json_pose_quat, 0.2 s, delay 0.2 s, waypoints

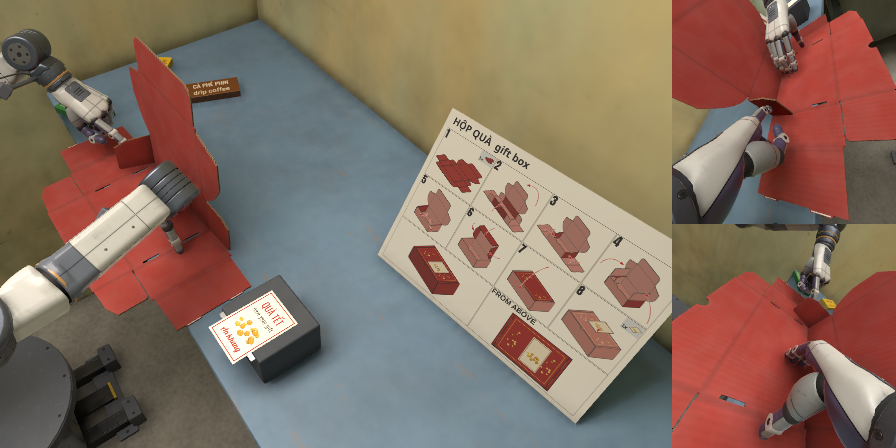R 591 -145 815, 1 3 -100, -4 100 3, 96, tips 15 -12 123, 21 106 124, 5 105 126, -12 106 122, -28 105 102. L 523 155 828, 0 0 -100, -66 75 0, 0, tips 34 -83 88, 27 -144 96, 6 -40 64, -10 -38 59, -22 -38 55. Camera 572 -894 1604, 30 58 -76, 89 -46 -1
{"right": {"position": [0.591, -0.145, 0.815], "rotation": [0.006, -0.020, 1.000, 0.015], "gripper": 0.096, "thumb": [0.015, -0.012, 0.123], "index": [0.021, 0.106, 0.124], "middle": [0.005, 0.105, 0.126], "ring": [-0.012, 0.106, 0.122], "little": [-0.028, 0.105, 0.102]}, "left": {"position": [0.523, 0.155, 0.828], "rotation": [0.001, -0.351, 0.936, 0.001], "gripper": 0.000, "thumb": [0.034, -0.083, 0.088], "index": [0.027, -0.144, 0.096], "middle": [0.006, -0.040, 0.064], "ring": [-0.010, -0.038, 0.059], "little": [-0.022, -0.038, 0.055]}}

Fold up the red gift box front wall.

{"right": {"position": [0.590, -0.144, 0.806], "rotation": [0.001, -0.020, 1.000, 0.002], "thumb": [0.016, -0.013, 0.123], "middle": [0.003, 0.108, 0.126], "ring": [-0.013, 0.106, 0.122], "little": [-0.028, 0.105, 0.101]}, "left": {"position": [0.516, 0.094, 0.838], "rotation": [-0.031, -0.469, 0.881, 0.055], "index": [0.026, -0.141, 0.100], "ring": [-0.010, -0.037, 0.059]}}
